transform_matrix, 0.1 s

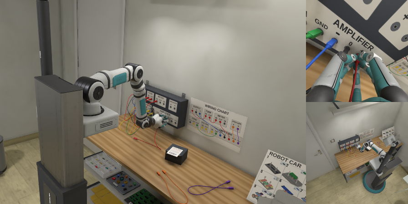R 791 114 922, 98 -1 -18, -6 -95 -30, 6, tips 0 -11 145, 11 -3 145, 5 9 146, -8 7 146, -11 -3 146. Base. Camera -550 -998 1688, 68 65 -34, 71 -70 9
matrix: 0.167 -0.059 0.984 0.791 -0.305 -0.952 -0.005 0.114 0.937 -0.300 -0.177 0.922; gripper: 0.006; thumb: 0.000 -0.011 0.145; index: 0.011 -0.003 0.145; middle: 0.005 0.009 0.146; ring: -0.008 0.007 0.146; little: -0.011 -0.003 0.146
base: 0.000 0.000 0.000

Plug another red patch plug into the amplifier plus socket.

matrix: 0.165 -0.059 0.984 0.795 -0.309 -0.951 -0.006 0.114 0.937 -0.303 -0.176 0.923; gripper: 0.033; thumb: 0.000 0.015 0.125; index: -0.025 0.009 0.111; middle: -0.017 -0.023 0.110; ring: 0.018 -0.024 0.109; little: 0.026 0.008 0.111
